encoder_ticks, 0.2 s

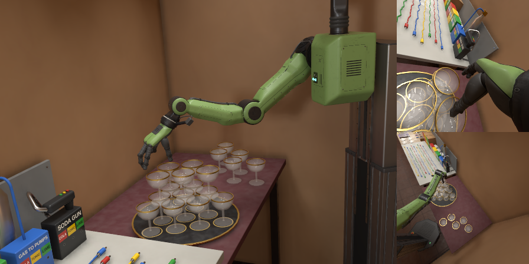R joints 50 -7 59 -71 -19, 725 -84 253, 4 -12 -99, 94 34 0, 93, tips 15 -7 125, 24 101 126, 6 101 125, -10 40 66. Torso joints 821. Base. Camera 829 1385 774, -17 -95 -28, -98 20 -8
2613,1973,2715,1239,1832,93,15,-7,125,24,101,126,6,101,125,-10,40,66,821,0,0,2048

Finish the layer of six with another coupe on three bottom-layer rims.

2610,1973,2721,1236,1831,93,15,-7,125,24,101,126,6,101,125,-10,40,66,821,-1,0,2035
